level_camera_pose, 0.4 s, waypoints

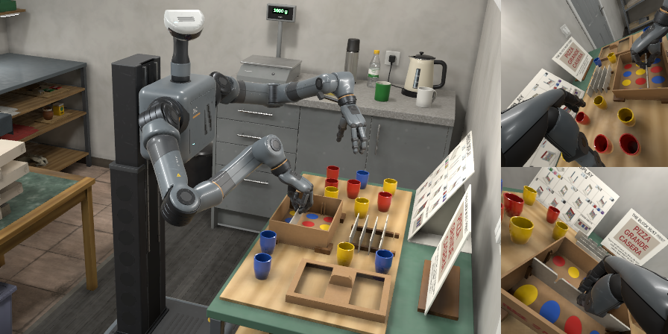R 193 799 1653, 3 100 1, 95 -2 -31, 0, tips 17 40 123, 24 53 125, 6 53 123, -14 43 57. L 374 666 1904, -1 100 0, -44 -1 90, 96, tips 17 13 122, 29 -106 123, 6 -107 125, -13 -40 67. Base. Camera 878, 2 37 93, 100 -5 0
R548700663503600501595498469000t500500500i500500500m500500500r500500500 L593667726499600500456499590096t500500500i500500500m500500500r500500500 B500500500

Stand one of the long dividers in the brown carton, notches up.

R548705663503600501595498469000t507532483i498480490m500486492 L594667726r500501500
